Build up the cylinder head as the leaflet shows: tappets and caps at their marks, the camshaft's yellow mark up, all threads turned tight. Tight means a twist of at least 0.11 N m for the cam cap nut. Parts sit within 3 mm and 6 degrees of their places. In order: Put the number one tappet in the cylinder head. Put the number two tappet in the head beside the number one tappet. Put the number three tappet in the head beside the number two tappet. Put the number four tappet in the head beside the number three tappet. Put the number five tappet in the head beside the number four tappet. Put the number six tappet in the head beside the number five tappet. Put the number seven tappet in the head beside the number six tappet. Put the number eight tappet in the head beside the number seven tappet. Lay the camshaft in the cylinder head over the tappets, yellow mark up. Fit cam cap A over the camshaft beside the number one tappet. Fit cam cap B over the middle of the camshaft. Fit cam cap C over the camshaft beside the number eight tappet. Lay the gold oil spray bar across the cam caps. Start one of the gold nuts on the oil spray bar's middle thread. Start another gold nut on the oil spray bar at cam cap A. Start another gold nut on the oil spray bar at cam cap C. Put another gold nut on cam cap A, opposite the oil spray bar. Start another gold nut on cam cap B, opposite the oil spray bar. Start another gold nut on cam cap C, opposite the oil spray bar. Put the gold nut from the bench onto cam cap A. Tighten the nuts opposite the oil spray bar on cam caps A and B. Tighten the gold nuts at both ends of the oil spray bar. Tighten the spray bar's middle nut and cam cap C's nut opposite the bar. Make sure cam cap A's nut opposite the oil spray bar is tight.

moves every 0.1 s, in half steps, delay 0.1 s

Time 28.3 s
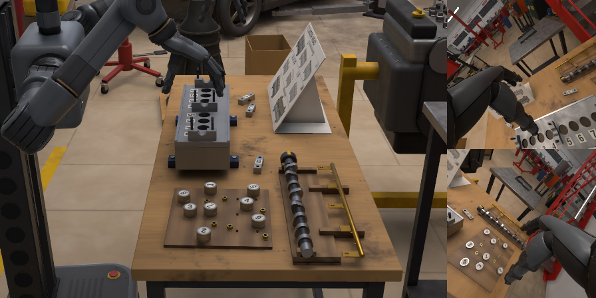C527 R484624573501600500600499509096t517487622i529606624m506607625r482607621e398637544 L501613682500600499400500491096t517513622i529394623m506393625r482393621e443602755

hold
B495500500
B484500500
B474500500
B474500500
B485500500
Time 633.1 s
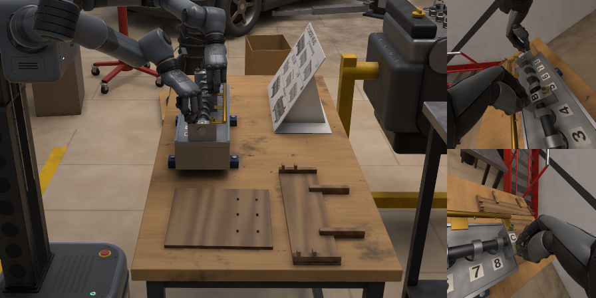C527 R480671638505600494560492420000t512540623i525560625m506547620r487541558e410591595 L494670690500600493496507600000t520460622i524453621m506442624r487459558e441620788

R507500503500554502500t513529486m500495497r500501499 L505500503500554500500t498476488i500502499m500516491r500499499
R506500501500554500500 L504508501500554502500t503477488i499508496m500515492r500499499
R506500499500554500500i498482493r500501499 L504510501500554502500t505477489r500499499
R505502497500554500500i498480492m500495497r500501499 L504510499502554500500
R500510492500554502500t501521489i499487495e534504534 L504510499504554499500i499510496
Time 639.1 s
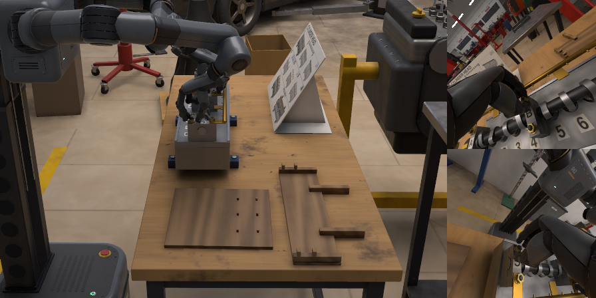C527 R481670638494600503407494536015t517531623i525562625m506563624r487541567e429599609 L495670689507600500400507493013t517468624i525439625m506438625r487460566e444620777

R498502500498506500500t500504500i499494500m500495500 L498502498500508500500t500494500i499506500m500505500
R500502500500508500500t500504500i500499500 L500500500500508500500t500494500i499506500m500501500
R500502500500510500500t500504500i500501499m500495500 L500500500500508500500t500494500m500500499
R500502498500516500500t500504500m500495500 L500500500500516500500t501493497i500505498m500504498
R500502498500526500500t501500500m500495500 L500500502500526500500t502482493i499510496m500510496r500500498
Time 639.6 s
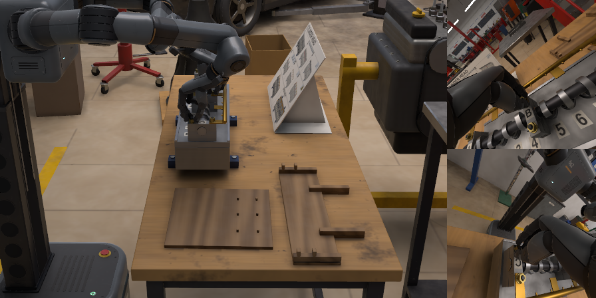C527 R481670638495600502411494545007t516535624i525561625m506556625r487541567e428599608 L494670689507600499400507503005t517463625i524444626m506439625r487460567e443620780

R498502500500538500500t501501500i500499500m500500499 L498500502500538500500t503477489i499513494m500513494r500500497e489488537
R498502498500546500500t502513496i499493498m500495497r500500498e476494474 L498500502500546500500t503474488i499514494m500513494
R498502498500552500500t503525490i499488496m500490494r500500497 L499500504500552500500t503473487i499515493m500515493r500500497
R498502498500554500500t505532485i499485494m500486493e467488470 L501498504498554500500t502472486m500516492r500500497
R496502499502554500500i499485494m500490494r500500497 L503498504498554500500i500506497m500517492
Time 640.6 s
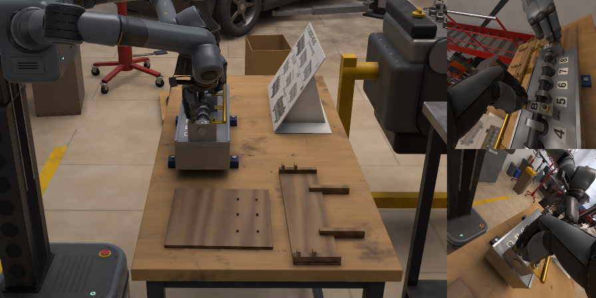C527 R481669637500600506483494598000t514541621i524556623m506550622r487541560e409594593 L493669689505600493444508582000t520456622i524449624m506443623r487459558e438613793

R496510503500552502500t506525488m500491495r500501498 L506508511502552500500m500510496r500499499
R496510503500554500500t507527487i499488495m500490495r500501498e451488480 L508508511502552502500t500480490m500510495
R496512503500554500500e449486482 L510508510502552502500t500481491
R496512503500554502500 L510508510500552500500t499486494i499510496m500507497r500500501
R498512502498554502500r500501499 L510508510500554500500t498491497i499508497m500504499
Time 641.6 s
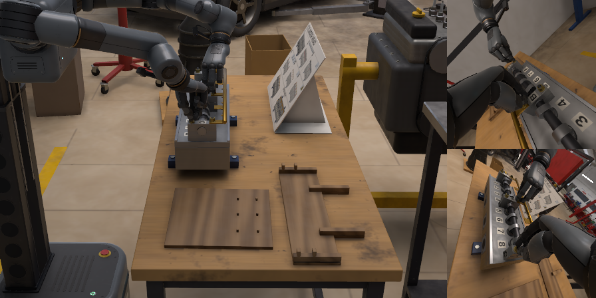C527 R480669637506600505558493581000t513542621i524556624m506551623r486543556e389591586 L493669690499600491519509598000t521455621i524443625m506444623r487459561e442620783

L511506506r500500502
Rt504514495i499493498m500494497 L513506505t496503501i500504499
R499510504t500501500i500501500m500499500 L515504505t496508502i500499500m500496501r500501502
Rt500499500m500501500 L515502505t495514502i501494500m500492501r500501503
R499508504t500499500i500502500m500502500 Lt495517502i501492499m500492501r500501503
R499506504500498502500t500499499i500503500m500503500 L511500506t493518503
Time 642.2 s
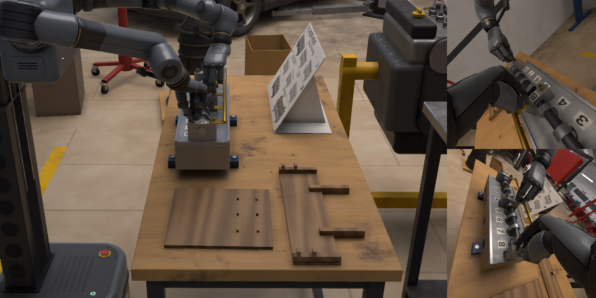C527 R481669637505600505558493581000t513540622i524557624m506552623r486543556e389591586 L494669690499600492518508598009t520464623i525439625m506437624r487460565e443620783

R499504504500496502500t500498499i500503500m500504500 L504500501500498500500t495513501r500500501
R498502502500494500500t502492501i501509501m500510501r500499504 L500498500500494500500t499504500
R496502501500492500500t504489502i501507501m500510502r500498506 L498498498500492500500t500499500
R498502500500488500500t505489502i500504501r500498507 L498498498500488500500t501497500
R500500500500480500500t503494501m500504501r500499505 L500500500500480500500e494482520
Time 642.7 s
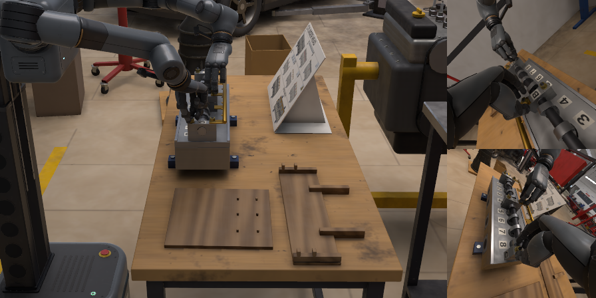C527 R480670637505600505552493585019t516529623i525565625m506563624r487541562e390591586 L495669690499600492512508599021t516473624i525435624m506435624r487460566e442619784

R502500498498462500500t501499500r500500504e535498511 L500500500500468500500
R502500498498438502500t500502500r500500503 L500500500502456500500
R504498499500420502500t500502500 L498500500500450500500
R504500501502408502500e587514537 L498502502500452500500
R505500503500402502500 L498500500500456500500
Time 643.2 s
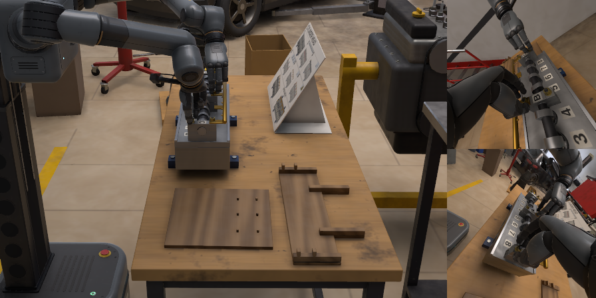C527 R480669637500600506495494600020t517528624i525565625m506565625r487540566e406592591 L495669690502600493473508596020t517472624i525435624m506435624r487460566e439611791

R505500503500400500500 L498500498498458500500
R502502500500398500500e581520557 L498500498498460500500
R502500500498398502500 L498500498498458500500
R502500502496400501500 L498500500500454500500
R502502502498400500500e548508555 L500502500500450500500
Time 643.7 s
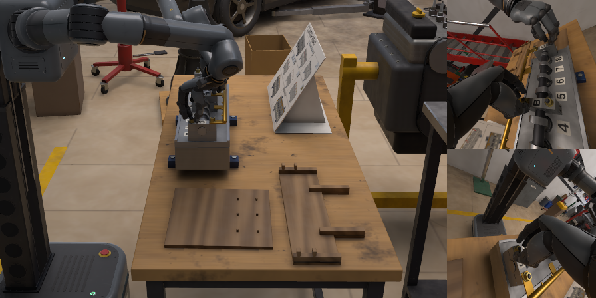C527 R481669638495600504416494554020t517529624i525565625m506565625r487540567e426598606 L494669690505600494438508578020t517472624i525435624m506435624r487460566e438609793

R502502502498400500500 L500502498500444500500
R502502502498400500500 L499502496500436500500
R500502500498422500500e515498523 L499500496500446500500
R500502498498462498500 L500500498500474498500
R500500498498490498500 L500500500500494498500
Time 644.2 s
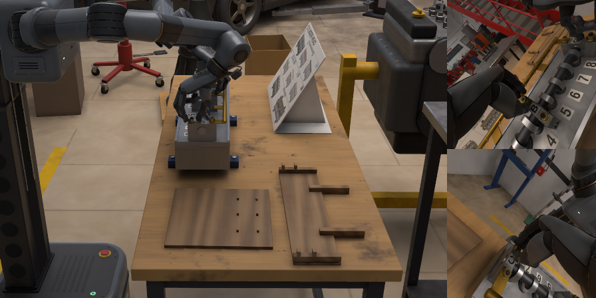C527 R481670638493600499401493484020t517529624i525565625m506565625r487540567e432598614 L494669690507600496410508543020t517472624i525435624m506435624r487460566e440613789

hold
L500500500
hold
Rt500503500i500496500m500497500 Lt500497500i500501500m500503500
R500502500500504498500t500505500i499494500m500494500 L498502498500502502500t500495500i500503500m500505500
R500504502500506498500i499494500 L498504498501506504500t500495500
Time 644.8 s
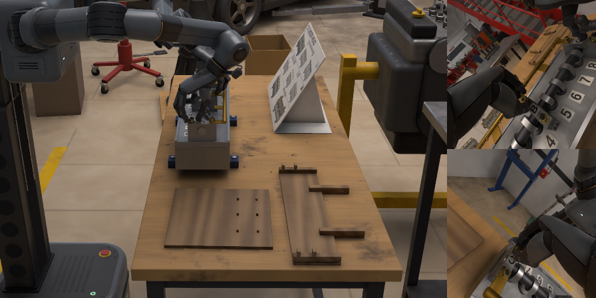C527 R481670638494600498401494485014t517531624i525562625m506562625r487540567e432598614 L494669690507600496410508543016t517470624i525436624m506438625r487460566e440613789

R500504502500506500500t500504500i499494500m500494500 L500502498500508502500t500495500i500503500m500505500
R500504500500508502500t500504500i500497500m500494500 L500500500500508500500t500495500i500503500m500502500
R500504500500508500500t500505500i500499499m500494500 L500502500500508500500t500495500i500503501m500499500
R500504500500510500500t500501500i500497499m500498499 L500502500500510500500t500501500i500504501
R500504500500520500500t501512496i499490497m500494496r500500499 L500500500500520500500i500505500
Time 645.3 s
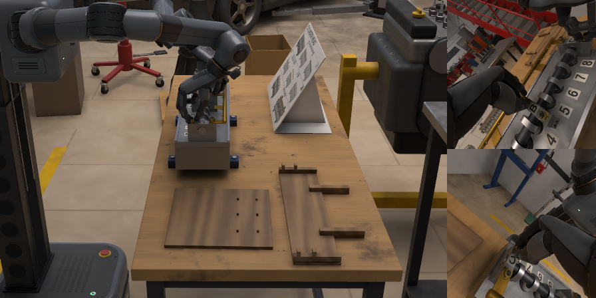C527 R481670638494600499400494492007t517534624i525559625m506557626r487540567e432599613 L494670689506600496414507551009t517465624i525440625m506439625r487460566e440613790

R500504498500532500500t503523490i499484494m500489493r500500497 L502500502500532500500i499507500m500501500
R500502498502544502500t504531485i498480492m500485492 L500500502500542500500i499507500
R500502498502552502500t504526488i499482493m500488494r500500497e489498486 L498500502500550502500t501487496i500506497m500506497r500500499e496478509
R498500500500552500500t504527487i498482492r500500497 L499500504500554502500t503475491i499511494m500511495r500500497
R498500500500552498500t506528487i498481492m500487493r500500497 L501500504500552500500t504468485i499515491m500515492
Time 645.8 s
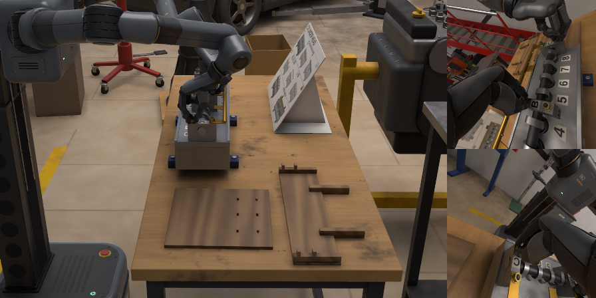C527 R481670637494600502405494532002t515537623i524556625m506555624r487540562e429599610 L494670690503600495441506581003t517463623i524446625m506440624r487460565e439609792

R498502500500554500500r500500497 L503498504498550498500t504471486i499514493r500500497
R500502500500554500500i499483493r500500497 L503498504500550500500m500516492r500500497
R502502502500554500500t510530486i499485493e472490473 L504498501500552500500t503473487r500500497
R502502502500552500500i499486494m500485492r500501498 L504498499500552500500t502475488i500504498m500518491r500500497
R502502502500552500500 L506498499500554500500
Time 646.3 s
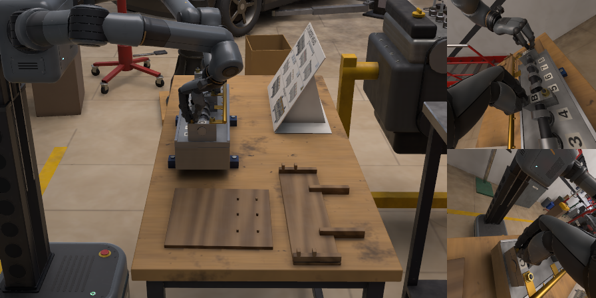C527 R480670637496600505432494573001t509537622i524552624m506557625r487541558e422597602 L494670690501600493485507599000t518460622i523455620m506440625r487460560e440612790

R503502504500554500500t515529486i499489495m500483491r500501499 L506498499500556500500t502474488r500499497
R505502503500554500500e461488471 L506498501500556500500
R504504501500554498500t518529486m500482490r500501499 L506500499500554500500
R502512500500554500500t508525488i499488494m500485492 L508502500500554500500r500499499
R502512500500554500500e456488474 L510510500500556502500t504474487i499508497m500512494e516508427
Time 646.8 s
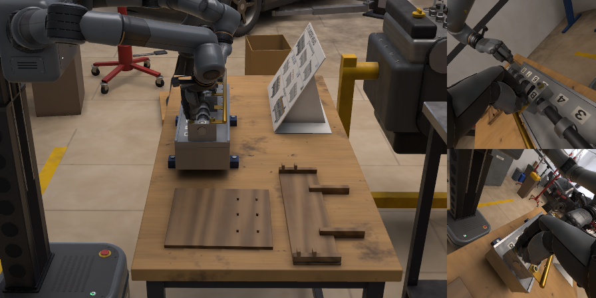C527 R480669637500600506476494597000t513542620i524552624m506555625r487542557e411594594 L493668691498600492535508593000t517458622i524452621m506443623r487459557e444619777

R502514502500552500500t505519492m500487492e455486479 L510510500502556502500r500499499
R504514501500548500500t508516494i499490496m500488494e457492480 L508512500502550500500r500499499
R506514499500530502500t509517493m500487493e475498489 L508512498502532500500
R506514499500512502500
Rt510519492i499490495m500486492 L505512497502504502500
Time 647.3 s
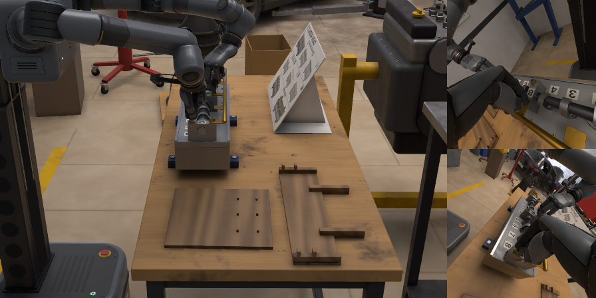C527 R480669637502600507510493599000t509544619i524550623m506556625r486542557e402592590 L494669691496600493564508576000t516458622i524451623m506443624r486457556e446619763

hold
Rt510520491m500485492 Li499510495
Rt509520492
R504514499t507509497i500499498m500494495r500500502
R502514502t508487503i501513502m500512500r500498506
R500514502t506472504i503528502m500522500r500498507
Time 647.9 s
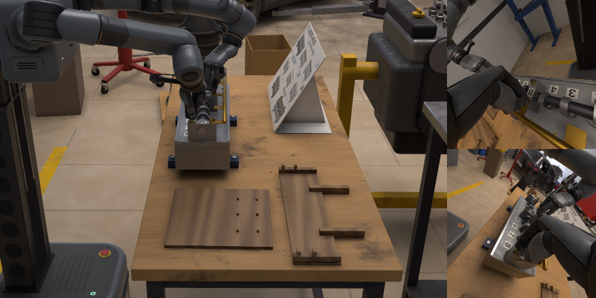C527 R480669637502600507511493599000t510542620i524552623m506557624r487542559e401592590 L494668691495600494565508576000t515458622i524451622m506443624r486457556e446619762

Rt505469504i503528502m500520501r500499506
Rt504475501m500514500r500500505
R504498497t502491500
R505480495t501499500
R508460490
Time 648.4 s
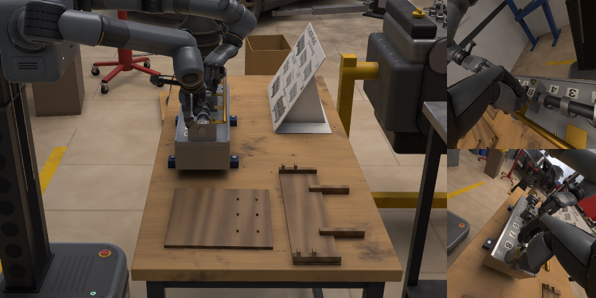C527 R480668638502600507510493599052t517512624i527580625m506580625r487540567e401592590 L494668691495600494565508576000t515458622i524451622m506443624r486457556e446618762

R508454470498502500500t500502500
R509462445498506500500
R510496418496510501500
R510530402496512501500e493508493
R512552398494514501500e501512496
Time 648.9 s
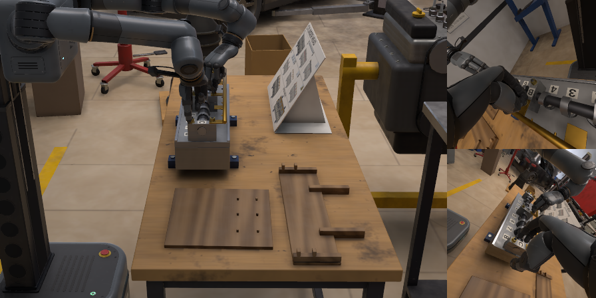C527 R481664621502600504517496598050t517513624i527580625m506580625r487541567e397592588 L494668691495600494565508576000t515458622i524451622m506443624r486457556e446618762

R511558404494514501500e508514498
R511558414494512501500e515516501
R513554424496510501500e519518502
R511548436498508500500e519520502
R508538451498504500500e517518503
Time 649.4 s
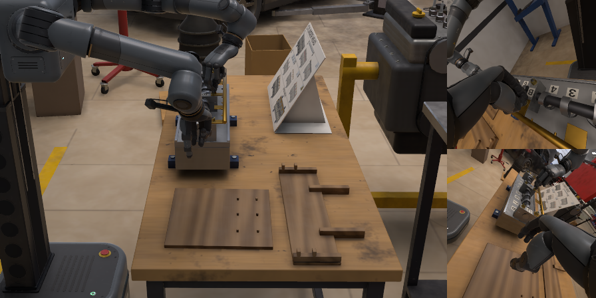C527 R484678599501600501527499596050t517513624i527580625m506580625r487541567e401597588 L494668691495600494565508576000t515458622i524451622m506443624r486457556e446618762

R505522473498502500500e509508502
hold
hold
R502502500
hold
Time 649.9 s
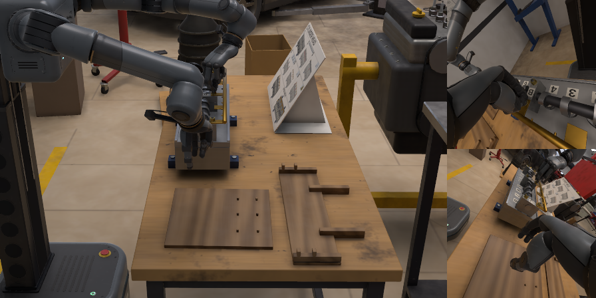C527 R484680595501600500528500596050t517513624i527580625m506580625r487541567e402598588 L494668691495600494565508576000t515458622i524451622m506443624r486457556e446618762

hold
R505502497
R505504497
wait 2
R504502497
hold
L502512500t505478489i499508496m500511494r500500501
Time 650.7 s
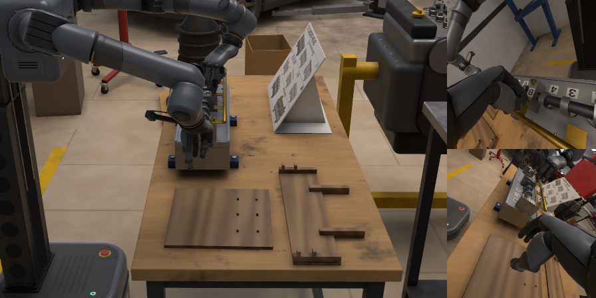C527 R484680595501600500528500596050t517513624i527580625m506580625r487541567e403598588 L494668691495600494565508576000t515458622i524451622m506443624r486457556e446618762

L500512500t503491496i500498500m500503498r500501504
Lt502508501i501489501m500495500r500503507
Lt502514502i501486502m500492501r500501506
Lt502516503i501488502m500491502r500500506
Lt501517503m500495501r500500504
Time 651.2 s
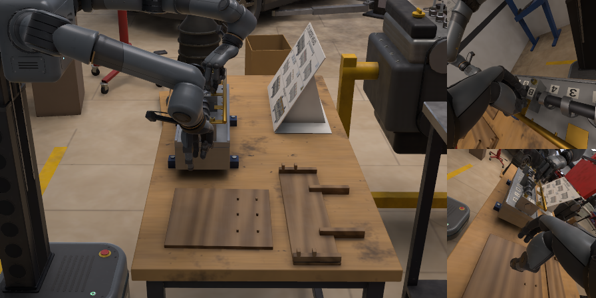C527 R484681595501600500528500596050t517513624i527580625m506580625r487541567e403598588 L494669691495600494565508576014t517467623i525438624m506436624r487459564e446619763

L500496500500480502500t500508501m500499500
L500476502500448500500t499500500
L498466511502428500500
Re500500500 L490466522500422500500t500497500e474466612
L483474546500428500500e463460616
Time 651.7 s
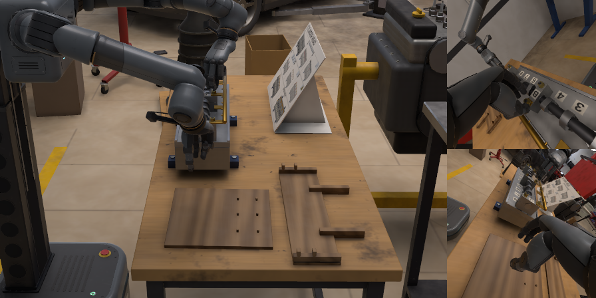C527 R484681595501600500528500596050t517513624i527580625m506580625r487541567e403598588 L494664692498600493523507597021t517473624i525435625m506435625r487460566e443615782

L476488581500440500500e445464622
L468498605500450500500e429468621
L465502617498456500500e417466611
L463502620498458500500
L465500617500458502500
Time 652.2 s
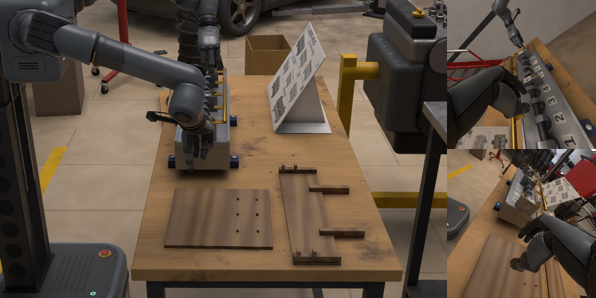C527 R485681595501600500528500596050t517513624i527580625m506580625r487541567e403598588 L487662720502600492475508596020t517472624i525435625m506435625r487460566e423605814

L469500606502458502500
L473502595502454502500
L480506570500452502500
L489512537500454502500
L497520513502456500500
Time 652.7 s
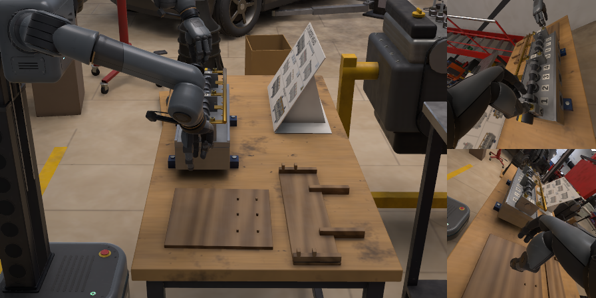C527 R484681595501600500528500596050t517513624i527580625m506580625r487541567e403598588 L480664742504600494437507577020t517472624i525435625m506435625r487460566e402601826

L500526502502458500500
L500528498500456500500
L500524498500450500500
L500514498500458500500
L502506500500478498500
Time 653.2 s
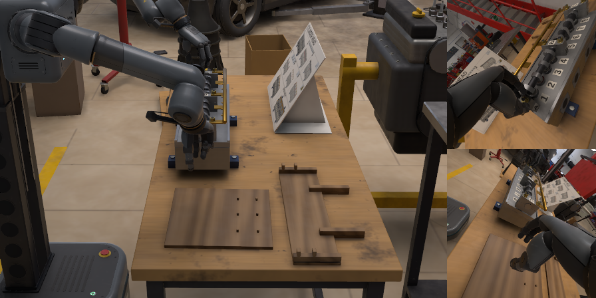C527 R484681595501600500528500596050t517513624i527580625m506580625r487541567e403598588 L480670742506600497411506545020t517472624i525435625m506435625r487460566e403606827

hold
hold
hold
L498500498500504500500t500494500i500505500m500505500
L497502496500506500500
L498502498500508500500t500494500i499505500m500505500
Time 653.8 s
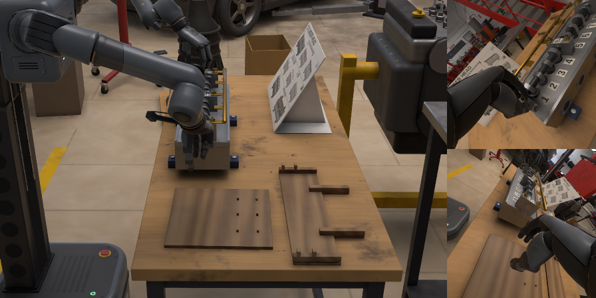C527 R484681595501600500528500596050t517513624i527580625m506580625r487541567e403598588 L480670742506600497411507544015t517469624i525438625m506437625r487460566e403606827

L498502500500508500500t500494500i499505500m500505500
L500500500500508500500t500495500i499505500m500505500
L500500500500510500500t500499500i499506500m500500499
L498500502500520500500t500493498i500503499m500503499
L498502502500532500500t502480492i499508496m500509495r500500498e496482499
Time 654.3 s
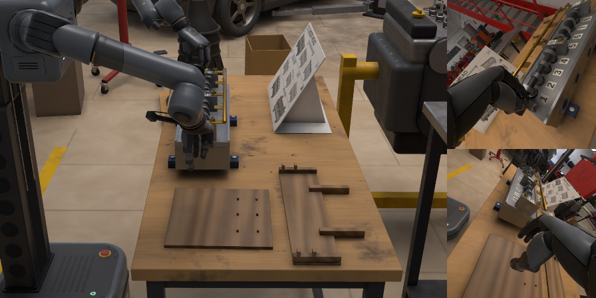C527 R484681595501600500528500596050t517513624i527580625m506580625r487541567e403598588 L480670742506600496414507551006t517465625i524443625m506441625r487460566e403606827

L500500502500542500500t503471487i499513494m500515493r500500497
L501500504500548500500t502475489i499510495m500514493
L503500504500548500500t500476489i499508497m500516492r500500497
L505502503500548500500t498477489i499508497m500519491r500500497
L503506504500550502500t499476488i499511495m500516492
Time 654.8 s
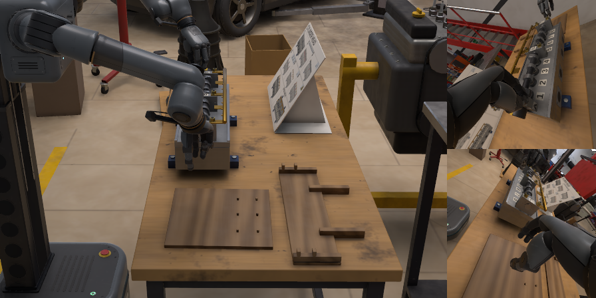C527 R484681595501600500528500596050t517513624i527580625m506580625r487541567e403598588 L480670742505600494443508582000t522456622i524449623m506442624r487460562e404601826

L503506505500552502500r500500497
L504506507500554502500t499479490i499509496m500512495
L506506507500554500500t498483492i499508497m500510496r500499498
L506506507500556500500
L507506507500556500500t498482491i499511495m500510495r500499499
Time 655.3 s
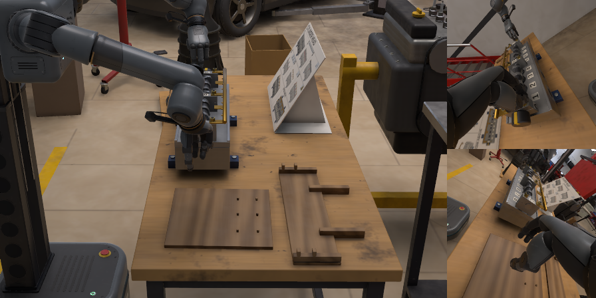C527 R484681595501600500528500596050t517513624i527580625m506580625r487541567e403598588 L479670742502600492489508599000t522455622i524445624m506444624r487459559e412606822

L507506507500554502500t498481491r500499499e543520473
L509506506502554500500t498481490i499513494m500510494e545514468
L509504506502556500500t498481490
L511504506502556500500t497486493i499511495m500508496
L511504506502554500500t496491496i499509497m500505499
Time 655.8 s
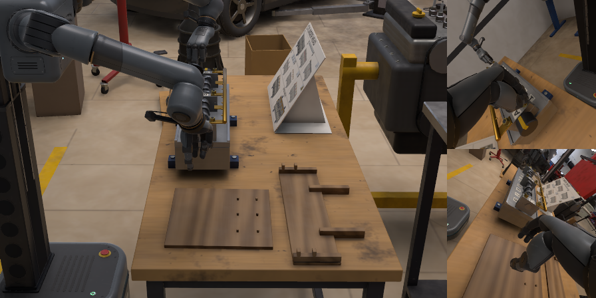C527 R484681595501600500528500596050t517513624i527580625m506580625r487541567e403598588 L479670742497600492540508591000t523454621i524444625m506446622r487458558e423611814

L513504505502550500500t495496498i499507497m500502500r500500501
L513504503502532500500t495502500i500505498m500499501r500501502
Lt494503501i500504499m500499501r500501504
R502502500
L508506498r500500503
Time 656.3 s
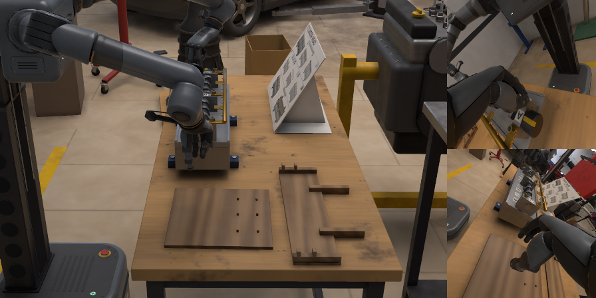C527 R484681595501600500528500596050t517513624i527580625m506580625r487541567e403598588 L480670743496600494565508576000t522456621i524443625m506444623r487459561e428613809

Lm500501500r500500502
L504506497t495507501i500497500m500495501
L500506498t495520502i501489500m500486501r500501503
Lt495528502i502478500m500481501r500501504
Lt496528501m500481500
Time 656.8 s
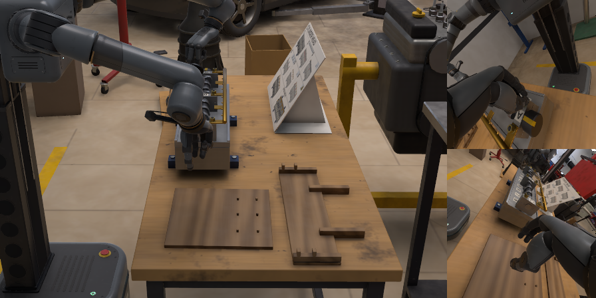C527 R484681595501600500528500596050t517513624i527580625m506580625r487541567e403598588 L479670743496600494565507576014t520467623i525437625m506435624r487459564e428613809

R502500502 L500502500t498516500i501487500m500488500
L498496502t499506500
L503476504t499503500e502484498
L507456507500496500500
L509452533502480500500t500499500
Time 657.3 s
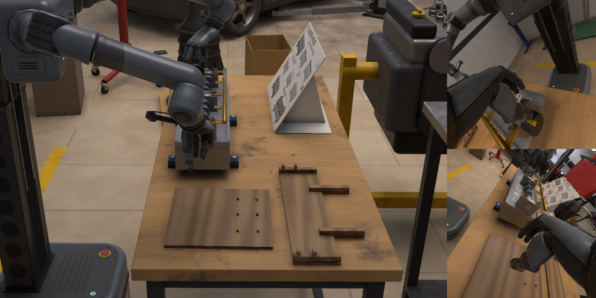C527 R484681595501600500528500596050t517513624i527580625m506580625r487541567e403598588 L480667743496600494565507576051t516487624i527420625m506420624r487460567e428610809

L507464564502464500500
L507498593502450498500
L508530611504438497500e424486558
L509548614506430499500e421488553
L508554607506430499500e429488541
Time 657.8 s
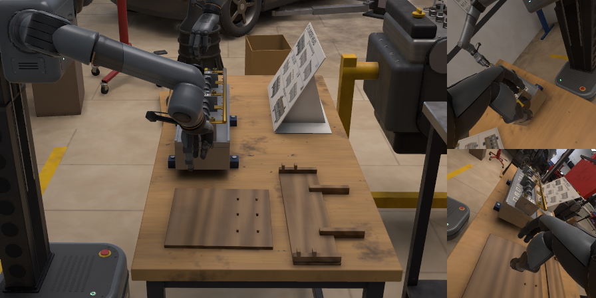C527 R484681595501600500528500596050t517513624i527580625m506580625r487541567e403598588 L483665765500600496526504596050t517486624i527420625m506420624r487460567e411606823

L509556594504440499500
L511550583504450499500
L508544570504462501500
R500500500 L505536554502474500500
L504520530500486500500
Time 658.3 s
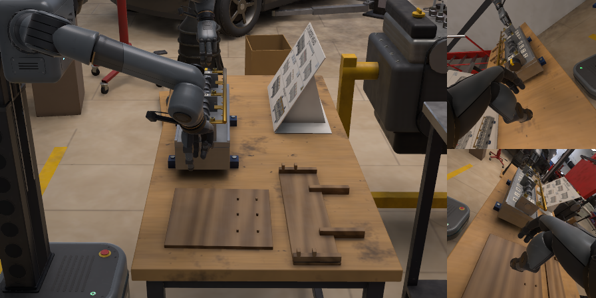C527 R484681595501600500528500596050t517513624i527580625m506580625r487541567e403598588 L486679788500600499478501598050t517486624i527420625m506420624r487460567e400606828

L502506508
L500500498
hold
hold
hold
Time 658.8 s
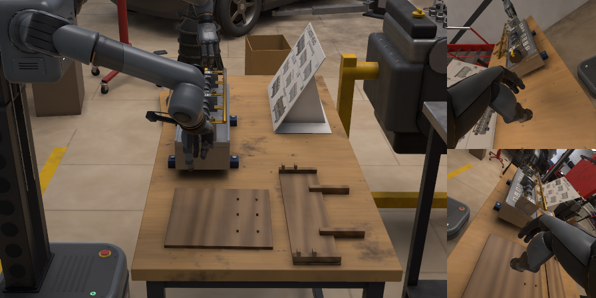C527 R484681595501600500528500596050t517513624i527580625m506580625r487541567e403598588 L486681790500600499474501597050t517486624i527420625m506420624r487460567e400606828

hold
hold
hold
hold
hold
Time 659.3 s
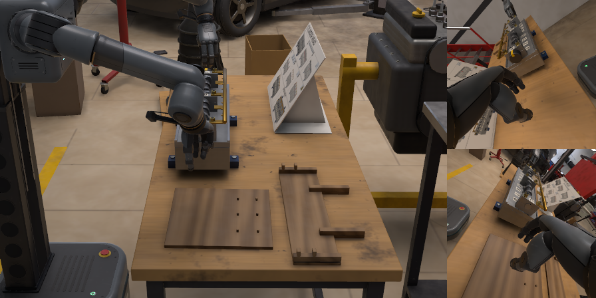C527 R484681595501600500528500596050t517513624i527580625m506580625r487541567e403598588 L486681790500600499474501597050t517486624i527420625m506420624r487460567e400606828

hold
hold
hold
hold
hold
